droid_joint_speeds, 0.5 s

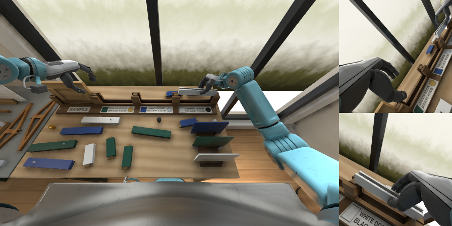R joints 39 27 -26 96 36 -69 35, 583 -175 124, 3 35 -93, 100 0 4, 14, tips 15 31 124, 24 60 125, 7 60 125. L joints 25 67 -6 119 69 -64 10, 488 338 253, 19 -8 -98, -91 37 -21, 48, tips 15 -15 124, 24 -78 126, 6 -78 125. Torso joints 328. Base. Head 0 56. Camera 132 0 571, 56 0 -83, 0 -100 0

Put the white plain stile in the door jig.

[0.00, -0.01, -0.05, -0.02, -0.08, -0.01, 0.00, 1.00, 0.000, 0.000, 0.000, 0.000, 0.000, 0.000, 0.000, 0.000, 0.000, 0.00, 0.00, 0.00, 0.00, 0.00, 0.00, 0.00, 0.50, 0.000, 0.000, 0.000, 0.000, 0.000, 0.000, 0.000, 0.000, 0.000, 0.000, 0.000, 0.000, 0.000, 0.00, 0.00]
